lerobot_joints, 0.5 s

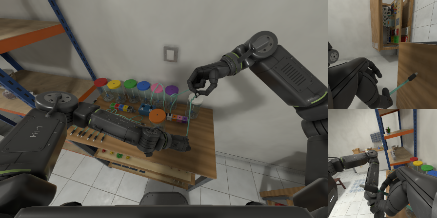R joints 74 53 -53 109 137 -75 18, 375 -94 460, -70 41 -58, 50 86 0, 0, tips 15 30 91, 16 44 92, 6 38 52, -9 37 47, -19 36 43. L joints 83 27 -116 127 13 -30 7, 359 -87 179, 62 -36 -70, 50 86 0, 16, tips 14 -20 90, 14 -59 91, 5 -37 62, -8 -34 55, -18 -33 50. Torso joints 854. Base. Head 0 49. Camera 132 -1 672, 66 0 -75, 0 -100 0
{"right_j1.pos": 74.3, "right_j2.pos": 53.3, "right_j3.pos": -52.8, "right_j4.pos": 109.1, "right_j5.pos": 137.0, "right_j6.pos": -75.2, "right_j7.pos": 17.5, "right_grip.pos": 0, "right_thumb_x.pos": 15.1, "right_thumb_y.pos": 29.9, "right_thumb_z.pos": 91.1, "right_index_x.pos": 16.0, "right_index_y.pos": 44.0, "right_index_z.pos": 92.4, "right_middle_x.pos": 5.8, "right_middle_y.pos": 38.2, "right_middle_z.pos": 52.2, "right_ring_x.pos": -8.6, "right_ring_y.pos": 36.5, "right_ring_z.pos": 47.0, "right_little_x.pos": -19.0, "right_little_y.pos": 35.5, "right_little_z.pos": 42.9, "left_j1.pos": 82.8, "left_j2.pos": 26.9, "left_j3.pos": -115.8, "left_j4.pos": 127.1, "left_j5.pos": 13.1, "left_j6.pos": -30.0, "left_j7.pos": 6.9, "left_grip.pos": 20, "left_thumb_x.pos": 13.9, "left_thumb_y.pos": -19.6, "left_thumb_z.pos": 90.4, "left_index_x.pos": 14.0, "left_index_y.pos": -59.3, "left_index_z.pos": 91.3, "left_middle_x.pos": 5.5, "left_middle_y.pos": -36.8, "left_middle_z.pos": 62.2, "left_ring_x.pos": -8.1, "left_ring_y.pos": -34.3, "left_ring_z.pos": 55.2, "left_little_x.pos": -17.9, "left_little_y.pos": -32.7, "left_little_z.pos": 49.8, "t1.pos": 854.3, "forward.pos": 0.0, "left.pos": 0.0, "turn_left.pos": 0.0, "pan.pos": -0.1, "tilt.pos": 48.6}

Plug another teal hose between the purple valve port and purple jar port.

{"right_j1.pos": 74.3, "right_j2.pos": 53.3, "right_j3.pos": -52.8, "right_j4.pos": 109.0, "right_j5.pos": 137.0, "right_j6.pos": -75.2, "right_j7.pos": 17.6, "right_grip.pos": 0, "right_thumb_x.pos": 16.1, "right_thumb_y.pos": 46.1, "right_thumb_z.pos": 81.9, "right_index_x.pos": 18.9, "right_index_y.pos": 28.5, "right_index_z.pos": 81.4, "right_middle_x.pos": 5.8, "right_middle_y.pos": 37.8, "right_middle_z.pos": 51.5, "right_ring_x.pos": -9.0, "right_ring_y.pos": 35.9, "right_ring_z.pos": 46.5, "right_little_x.pos": -18.7, "right_little_y.pos": 35.5, "right_little_z.pos": 42.9, "left_j1.pos": 81.9, "left_j2.pos": 27.2, "left_j3.pos": -116.1, "left_j4.pos": 125.1, "left_j5.pos": 12.7, "left_j6.pos": -26.2, "left_j7.pos": 6.5, "left_grip.pos": 20, "left_thumb_x.pos": 14.2, "left_thumb_y.pos": -19.0, "left_thumb_z.pos": 90.2, "left_index_x.pos": 13.8, "left_index_y.pos": -59.6, "left_index_z.pos": 91.2, "left_middle_x.pos": 5.5, "left_middle_y.pos": -36.9, "left_middle_z.pos": 62.3, "left_ring_x.pos": -8.2, "left_ring_y.pos": -34.3, "left_ring_z.pos": 54.4, "left_little_x.pos": -17.7, "left_little_y.pos": -32.7, "left_little_z.pos": 49.8, "t1.pos": 854.3, "forward.pos": 0.0, "left.pos": 0.1, "turn_left.pos": 0.0, "pan.pos": 0.1, "tilt.pos": 48.6}
